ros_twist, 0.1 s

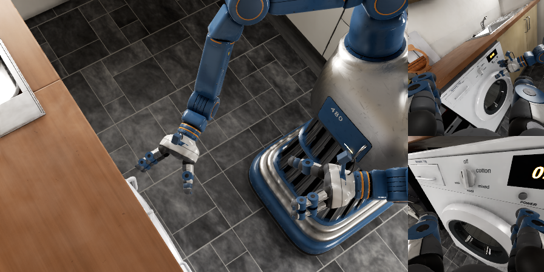R 668 -155 748, 85 47 -24, 45 -89 -13, 115, tips 0 -72 116, 15 71 117, -15 70 117. L 480 92 977, 79 -59 -17, -60 -69 -40, 115, tips 0 72 116, 15 -71 117, -15 -71 117. Camera 893 242 1976, -28 -32 -90, -83 56 5

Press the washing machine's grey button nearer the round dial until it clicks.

right_twist: {linear: {x: -0.192, y: -0.076, z: 0.064}, angular: {x: 0.04, y: -0.03, z: -0.26}}
right_gripper: {position: 0.115}
right_thumb: {thumb_x: 0.000, thumb_y: 0.000, thumb_z: 0.000}
right_index: {index_x: 0.000, index_y: 0.000, index_z: 0.000}
right_middle: {middle_x: 0.000, middle_y: 0.000, middle_z: 0.000}
left_twist: {linear: {x: 0.000, y: 0.000, z: 0.000}, angular: {x: 0.00, y: 0.00, z: 0.00}}
left_gripper: {position: 0.115}
left_thumb: {thumb_x: 0.000, thumb_y: 0.000, thumb_z: 0.000}
left_index: {index_x: 0.000, index_y: 0.000, index_z: 0.000}
left_middle: {middle_x: 0.000, middle_y: 0.000, middle_z: 0.000}
